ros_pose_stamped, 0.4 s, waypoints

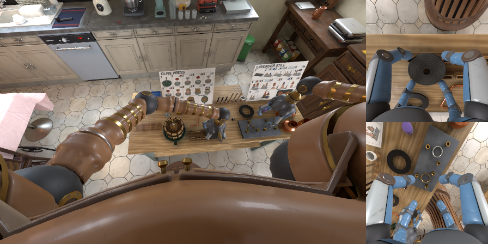R 415 -610 1015, 0 1 -100, -93 37 0, 90, tips 0 -55 179, 55 0 179, 0 54 179, -54 0 179. L 403 -268 838, 0 0 -100, -70 71 0, 108, tips 0 63 179, 64 0 179, 0 -64 179, -64 0 179. Base. Camera 96 -13 1742, 42 -4 -91, -11 -99 0
right_pose: {position: {x: 0.4147, y: -0.6096, z: 1.0154}, orientation: {x: -0.559, y: 0.829, z: 0.003, w: 0.000}}
right_gripper: {position: 0.0897}
right_thumb: {thumb_x: 0.0000, thumb_y: -0.0550, thumb_z: 0.1791}
right_index: {index_x: 0.0549, index_y: -0.0003, index_z: 0.1788}
right_middle: {middle_x: 0.0002, middle_y: 0.0544, middle_z: 0.1790}
right_ring: {ring_x: -0.0544, ring_y: 0.0001, ring_z: 0.1787}
left_pose: {position: {x: 0.4032, y: -0.2684, z: 0.8379}, orientation: {x: 0.380, y: -0.925, z: 0.000, w: 0.002}}
left_gripper: {position: 0.1076}
left_thumb: {thumb_x: 0.0000, thumb_y: 0.0632, thumb_z: 0.1791}
left_index: {index_x: 0.0636, index_y: 0.0002, index_z: 0.1788}
left_middle: {middle_x: -0.0002, middle_y: -0.0641, middle_z: 0.1788}
left_ring: {ring_x: -0.0639, ring_y: 0.0003, ring_z: 0.1789}
base: {forward: 0.0000, left: 0.0000, turn_left: 0.000}

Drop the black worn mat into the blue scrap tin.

right_pose: {position: {x: 0.4146, y: -0.6097, z: 1.0154}, orientation: {x: -0.559, y: 0.829, z: 0.003, w: 0.000}}
right_gripper: {position: 0.0901}
right_thumb: {thumb_x: 0.0000, thumb_y: -0.0547, thumb_z: 0.1794}
right_index: {index_x: 0.0541, index_y: -0.0002, index_z: 0.1793}
right_middle: {middle_x: 0.0004, middle_y: 0.0552, middle_z: 0.1788}
right_ring: {ring_x: -0.0545, ring_y: -0.0004, ring_z: 0.1783}
left_pose: {position: {x: 0.4033, y: -0.2683, z: 0.8381}, orientation: {x: 0.380, y: -0.925, z: 0.000, w: 0.002}}
left_gripper: {position: 0.0800}
left_thumb: {thumb_x: 0.0000, thumb_y: 0.0431, thumb_z: 0.1749}
left_index: {index_x: 0.0374, index_y: 0.0001, index_z: 0.1728}
left_middle: {middle_x: -0.0003, middle_y: -0.0377, middle_z: 0.1728}
left_ring: {ring_x: -0.0373, ring_y: 0.0002, ring_z: 0.1728}
base: {forward: 0.0001, left: 0.0000, turn_left: 0.000}
